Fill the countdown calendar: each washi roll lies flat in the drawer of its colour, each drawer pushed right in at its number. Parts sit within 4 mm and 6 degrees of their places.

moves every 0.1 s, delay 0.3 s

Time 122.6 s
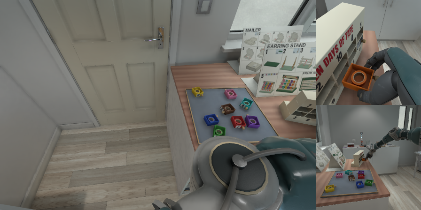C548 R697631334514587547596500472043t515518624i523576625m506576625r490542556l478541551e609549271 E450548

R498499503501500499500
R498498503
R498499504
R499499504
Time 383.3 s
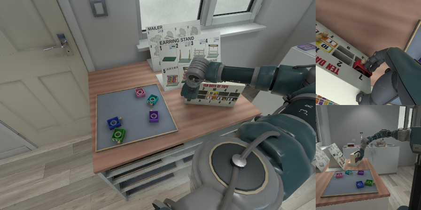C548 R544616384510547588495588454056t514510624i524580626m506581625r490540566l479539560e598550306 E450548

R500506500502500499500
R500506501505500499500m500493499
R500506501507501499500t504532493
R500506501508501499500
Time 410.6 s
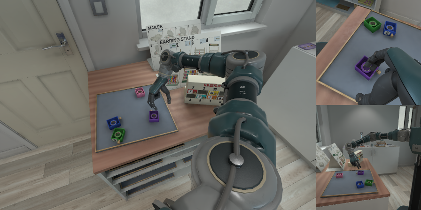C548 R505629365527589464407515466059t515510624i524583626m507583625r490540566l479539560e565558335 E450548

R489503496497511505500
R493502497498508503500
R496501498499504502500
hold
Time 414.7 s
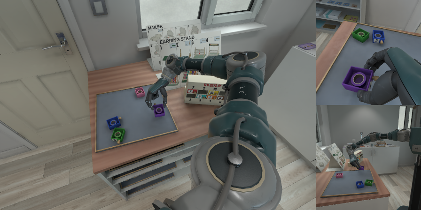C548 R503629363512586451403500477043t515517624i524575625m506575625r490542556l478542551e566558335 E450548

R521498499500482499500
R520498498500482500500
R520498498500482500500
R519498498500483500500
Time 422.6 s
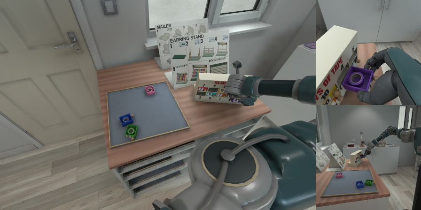C548 R602622372505586550600500491043t514517624i524575625m506575626r490543556l478542551e605539286 E450548

R498499497508501498500e502506497
R498499497510501498500
R498500497510501498500
R499500499507500498500
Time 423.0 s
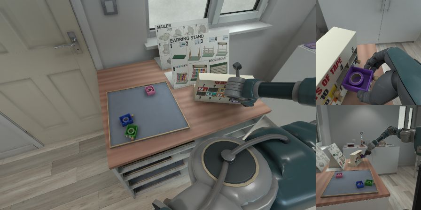C548 R602622372506584555600499490043t515517624i524575625m506575626r490543556l478542551e605539286 E450548

R499499502
R499499502501500500500
hold
hold
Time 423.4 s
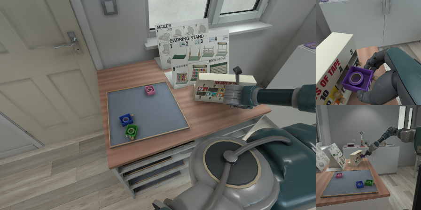C548 R602622372509576564599497489043t515517624i524575625m506575625r490543556l478542551e606541284 E450548

hold
R499500500
R500500501500499500500
R500499502t501522495m500490497
R500499502
R499499503
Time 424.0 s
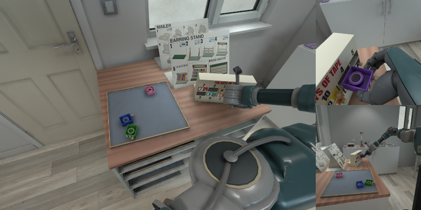C548 R602622372509576564599498489043t515517624i524575625m506575625r490543556l478542551e606541285 E450548

R499500504
R499499505
R499499506
hold
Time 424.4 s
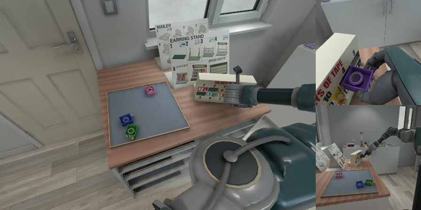C548 R602622373508576564599498490043t515517624i524575625m507575625r490543556l478542551e606541285 E450548

hold
hold
Rt502512498i499495499m500495498
Rt501500500i500500501m500499500
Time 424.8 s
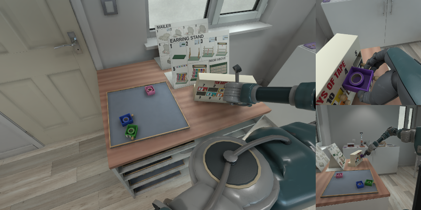C548 R602622375508576564599498490043t514517624i524575625m507575625r490543556l478542551e606542287 E450548

Rt500499500i500501500m500501500
R498500502t500499500i500502500m500501500
Rt501499500i500502499m500502500
Rt501498500i500503500m500503500
Rt501496500i500505500m500506500r500498504l500499503
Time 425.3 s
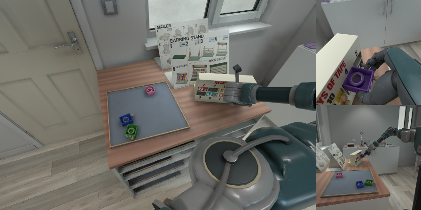C548 R602622375508576564599498490046t513515624i523576626m506576625r490543556l478542551e606542287 E450548

Rt501497500m500504500
Rt501499500r500498507l501498506
hold
R499496500r500500504l500500503
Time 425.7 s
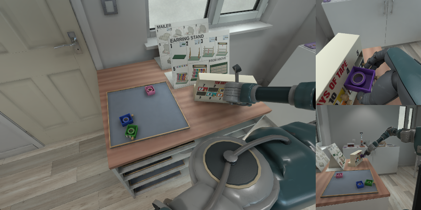C548 R602622376508576564599498490052t514513624i523580625m506580625r490542557l478541551e605542287 E450548

R499490500r500500502l500500502
R502487500497501502500r500500502
R506490501493502506500e501497495
R510494502490503509500r500500501l501500501e501499496
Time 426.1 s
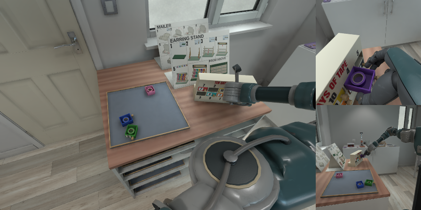C548 R602622376508576565599498490056t515512624i523582625m507582625r490541563l479539557e605542286 E450548

R511497503488504511500r500500501e500499500
R511499503487504512500e499500504
R511500504487504512500
R509502504490503510500
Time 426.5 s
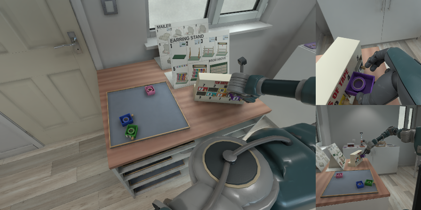C548 R605618376504582558599504487056t515512624i523582625m507582625r490541565l479539559e606540284 E450548

R506505503494501505500
R504508503498500502500
R503511503
R502510502
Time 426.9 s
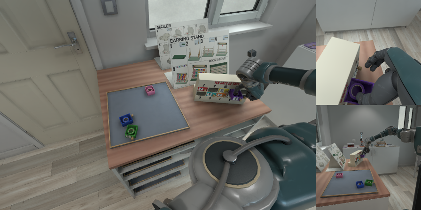C548 R609619377492590542596518480056t515512624i523582625m507582625r490541566l479539559e605540286 E450548

R502507500
R500504498
R499502496
R498500495
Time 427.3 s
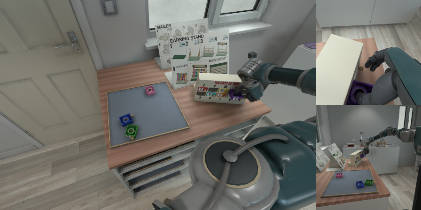C548 R611623378490591541596519480056t515512624i523582625m507582625r490541566l479539559e605541288 E450548

hold
R497495498
R495488497
R490484494500500498500
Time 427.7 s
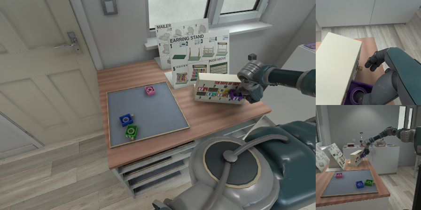C548 R611624377491591541596519479056t515512624i523582625m507582625r490541566l479539559e605541288 E450548

R484485491502499496500e501497495
R477490489503497494500e501498495
R472494486504496492500e500497498
R469497486504495490500e499496502
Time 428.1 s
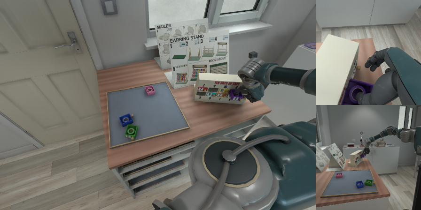C548 R609620376491591541596518479056t515512624i523582625m507582625r490541566l479539559e605539286 E450548

R469498486505495490500e498497505
R474499488504496492500e498500506
R482499492503498494500e498500507
R490499496501499497500
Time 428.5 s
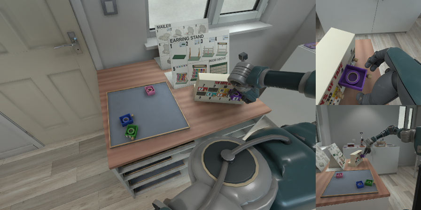C548 R599617371499589545599508485056t515512624i523582625m507582625r490541566l479539559e605538284 E450548

R495499498
hold
hold
hold
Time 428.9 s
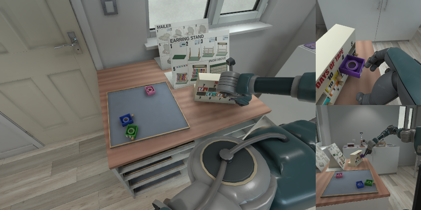C548 R592617368505587550599500490056t515512624i523582625m507582625r490541566l479539559e605537286 E450548

R500498500499503501500t500495500i500505500m500505500
R500496501498506502500
R500492504497510504500
R501490505496514506500
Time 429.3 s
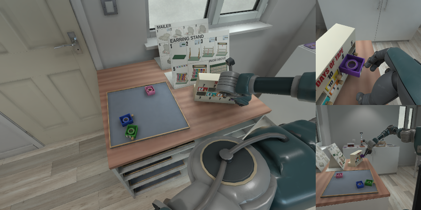C548 R591617367505587549599500489056t515511624i523582625m507582625r490541566l479539559e605537286 E450548

R501489505496516507500
R501489504496517507500e497510512
R501489505496517507500
R502489505497517508500
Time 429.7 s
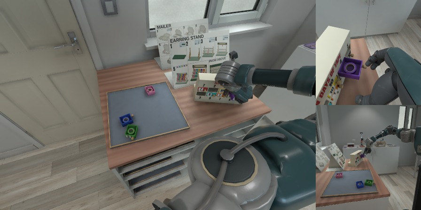C548 R592614369507590544596506473065t514507624i523587625m507587625r490541566l479539559e604538289 E450548

R502490505498517508500
R502490505498517508500
R502491506499516508500
R503492506500516508500
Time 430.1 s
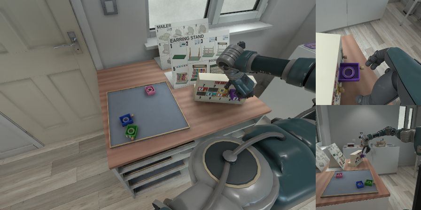C548 R593609371507592538585514450065t515507624i523587625m507587625r490541566l479539559e603541293 E450548

R504492506500517508500
R504492506501517508500e495501510
R504494507502517508500e495498509
R504496507502516508500e495501510
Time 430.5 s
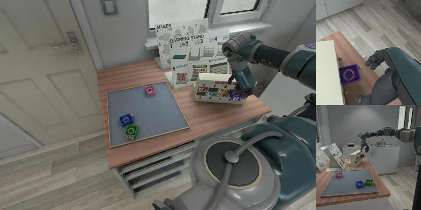C548 R595606373505594535568522431065t515507624i523587625m507587625r490541566l479539559e601543297 E450548

R504498508502516508500e495506511
R504500507503517507500e496507509
R504503507504517507500e497507507
R504504506504517507500
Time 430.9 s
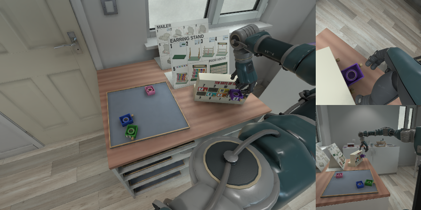C548 R596604377502593536546531417065t515507624i523587625m507587625r490541566l479539559e600543300 E450548

R504505505504517507500
R503506505505517506500
R502507504505516506500
R502506504505515505500
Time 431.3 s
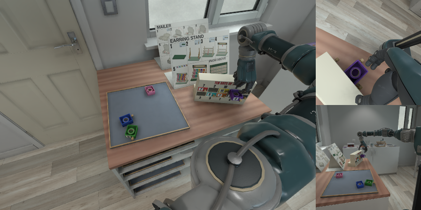C548 R598605380502592540521539410065t515507624i523587625m507587625r490541566l479539559e599546302 E450548

R501505502504512504500
R500503501503508503500
hold
hold
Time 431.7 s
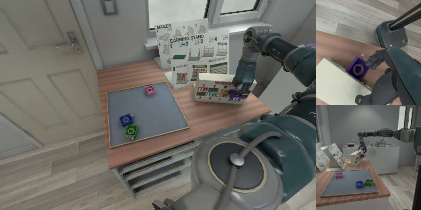C548 R600608382505589546497546411065t515507624i523587625m507587625r490541566l479539559e599548302 E450548

hold
R499503498
R499506498
R499506495
R498505492
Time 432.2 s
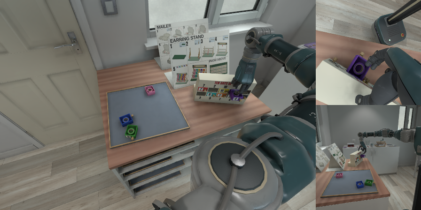C548 R600609383505588547491547412065t515507624i523587625m507587625r490541566l479539559e599548302 E450548

R498505489
R498506489501500500500e504504493
R498507490504500499500t501503501e506505489
R499509491506500499500t501506501
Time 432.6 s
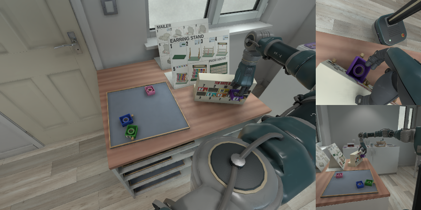C548 R600611381505588547492547412066t514506624i523587625m507587625r490541566l479539559e600548300 E450548

R499511491508500499500t500510501
R499513492509500499500t500514501
R499511494508500499500t500518501
R500509496505500499500t500521501
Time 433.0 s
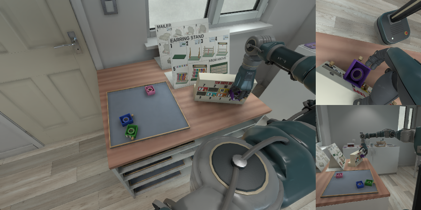C548 R600613378506585553492553416076t515497624i523587625m507587625r490541566l479539559e603548295 E450548

R500507500502500500500t500524500
R500506502501500500500t500527500
R501505502501500499500t500529499i501499500
R501505502501500499500t500530498i501497500
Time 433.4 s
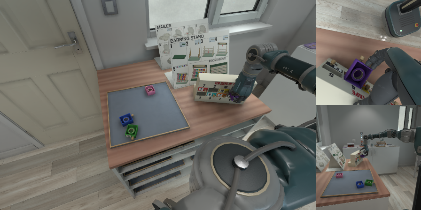C548 R600615378507577564493564424080t515493623i523588625m506588625r490541566l479539559e606549288 E450548

R501504502501500499500t500531498m500497500
R501505502502500499500t500530497m500496500
R501506502502500499500t500530497i501495501
R501506501503500499500m500495501
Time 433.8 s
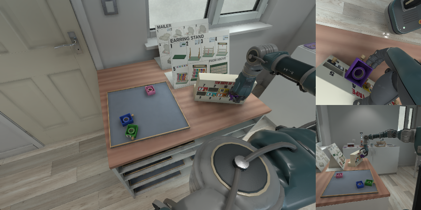C548 R600615379507574567493567426077t515498624i524590625m506590625r490541566l479539559e607549287 E450548

R501505502503500499500t500529497
R501505502503500499500t500528496i500495500
R501505502503499499500m500496500
R501504502504499498500t499527497
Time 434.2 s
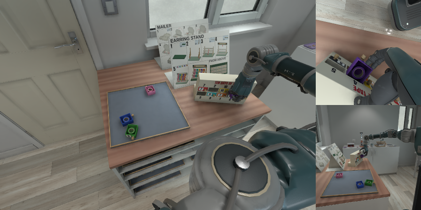C548 R600614381507570571492571430071t516503624i524589625m506589625r490541566l479539559e607550286 E450548

R501504502504500498500i501496500m501496500
R501504502503500499500
R500504501t500523498
Rt500522498i501498500
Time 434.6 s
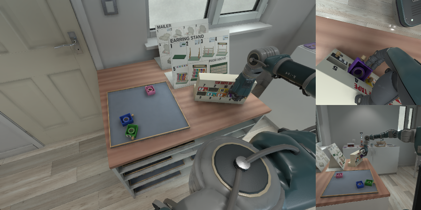C548 R600614382507566575493576435065t515507624i523587625m506587625r490541566l479539559e608550284 E450548

Ri501499501m500497500
Rt500521499i501500501m500498500
Rt500520499
hold
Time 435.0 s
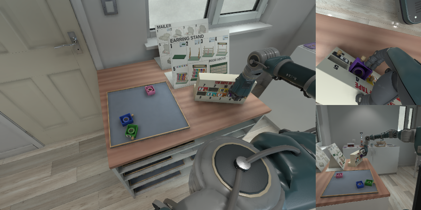C548 R600614383508563577493578437062t515509624i524585626m507586625r490541566l479539559e608550283 E450548

R499504500498500499500t500519499i500501500
R499502499496500499500
R499499499494500500500t500518498i500501499m500499499
R499497499493499500500i500501499m500501499e497503511
R499495499493499500500t500516499m500502500
R499494499493500500500t500513499
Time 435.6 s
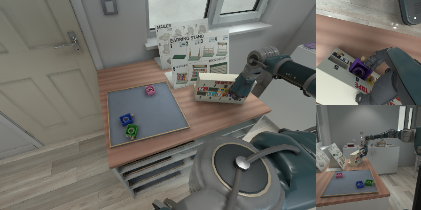C548 R600614382508565576493576436062t515509625i524586626m507585625r490541566l479539559e607550284 E450548

R500493502492500500500t500503500i500494501m500495501
R500493506491500501500t501497500i500494500m500495500
R500495507491499501500t501495500i500495500m500495500
R500496506493499501500t501500500i499500500m500499500
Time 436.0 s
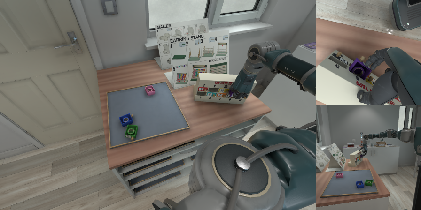C548 R600612382508571570493570429055t514517624i524587625m507587625r490541566l479539559e606550286 E450548

R500499502495500500500t501506500i499499500m500498500r500500499l500500499
R498503497t500501500i500498500r500499500l500500501
R498506492t500498500
R499508490502500500500r500500501l500500501
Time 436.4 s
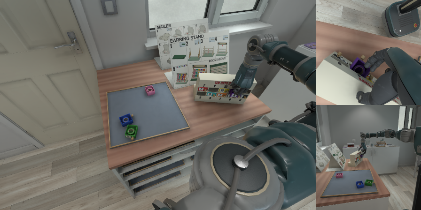C548 R601610384506579561493561421052t515515624i524582626m507581625r490541566l479539559e603549294 E450548

R499509491504500499500t499501500
R499511492507500499500t499505500
R499513493510500499500t500510500
R499514494511500499500t500514500
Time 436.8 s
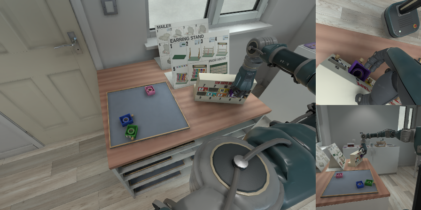C548 R601613382506578562493562422058t515507624i524580625m506580625r490540566l479539560e604549293 E450548

R498512496510500499500t500519500
R498509498506500499500t500524499
R499506499503499500500t500528499
R499505501502499500500t500530498
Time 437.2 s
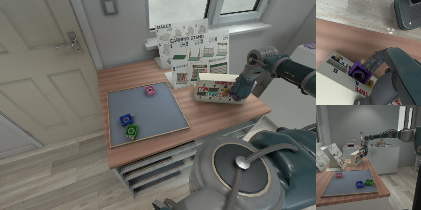C548 R601616381507568573494574433067t515498624i524580625m506580625r490540566l479539560e607550285 E450548

R499504502503500499500t500533497
R500504502504500499500t500534496m500498500
R500505502504500499500t500535496m500497500
R500505502505500499500t501536495i500498500e501507497
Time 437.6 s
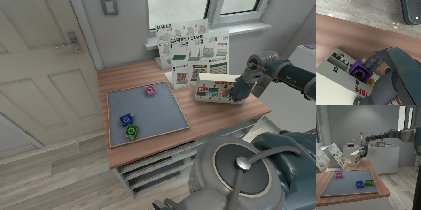C548 R601616382507562578494578438066t515501624i524581625m506582625r490540566l479539560e608551282 E450548

R499505502506500499500t501536494m500496500e502509495
R500506502506500499500t501537494e502507494
R500506502505500499500t501537493i500497500m500495500
R499506501505500499500t502537493
